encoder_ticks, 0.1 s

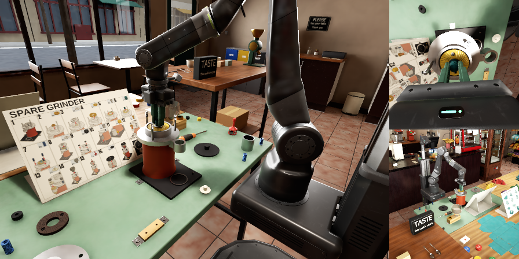R joints -29 26 93 0 61 118, 474 153 214, 0 0 -100, -100 -1 0, 20. Torso joints 408. Base. Camera -53 606 515, 56 -71 -43, -77 -64 5
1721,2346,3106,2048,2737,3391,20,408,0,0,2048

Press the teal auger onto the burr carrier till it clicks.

1722,2352,3111,2049,2727,3389,1,407,0,0,2048
